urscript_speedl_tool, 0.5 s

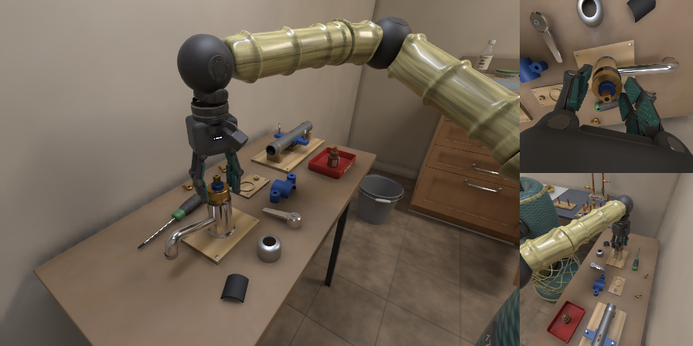R -86 289 426, -1 100 1, -88 0 -48, 56. Camera 1199, 0 52 86, 100 0 0

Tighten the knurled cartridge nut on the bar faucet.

speedl(in_tool([0.001, 0.000, 0.001, 0.00, 0.00, 0.00]), a=5)
rq_move(175)
